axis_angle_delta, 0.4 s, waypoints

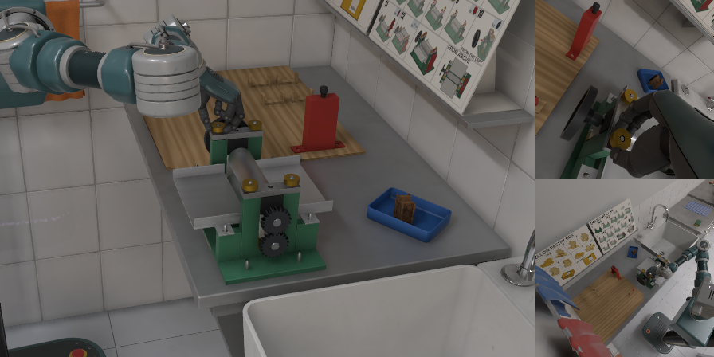R 425 -146 1029, -1 2 -100, 99 -16 -1, 20, tips 15 29 124, 24 64 125, 5 63 125, -10 43 56, -22 42 51. Base. Camera -18 -1477 1739, 33 79 -51, 93 -36 6

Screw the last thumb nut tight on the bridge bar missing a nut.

position: 0.0 0.1 -0.1; rotation: -0.02 0.00 -1.00 52.9; gripper: 0.5; thumb: 0.2 2.7 -1.0; index: -0.3 -1.4 -0.5; middle: 0.0 -1.5 -0.7; ring: 0.0 0.0 0.0; little: 0.0 0.0 0.0
base: 0.0 0.0 0.0
